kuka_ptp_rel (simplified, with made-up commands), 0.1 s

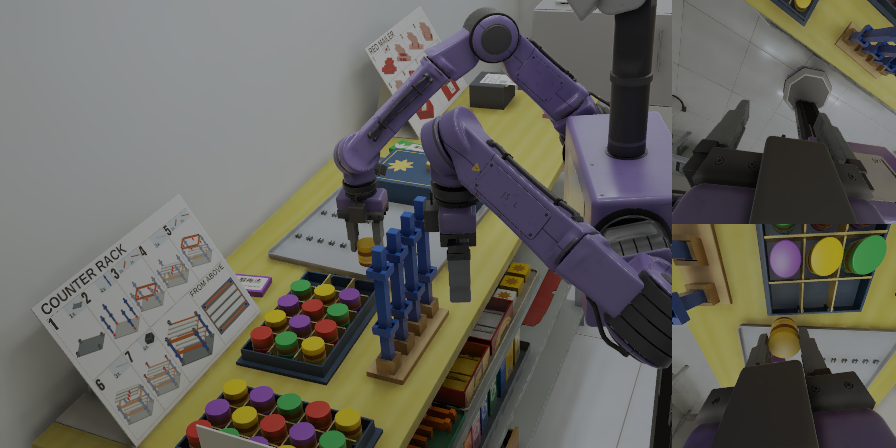R joints 145 -2 13 96 7 -59 -46, 522 -158 121, -1 -1 -100, 98 -19 -1, 41. L joints 169 71 52 120 6 -145 105, 332 302 347, 0 0 -100, -1 -100 0, 94. Torso joints 740. Base. Camera 327 1344 1035, 15 -86 -49, -99 -11 -11

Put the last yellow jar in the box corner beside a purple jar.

R: PTP_REL {A1 -0.58, A2 -0.49, A3 0.31, A4 -1.06, A5 0.26, A6 -0.48, A7 0.51}
R: GRIP(31.6)
L: PTP_REL {A1 0.01, A2 -0.05, A3 0.03, A4 0.02, A5 0.02, A6 0.04, A7 0.02}
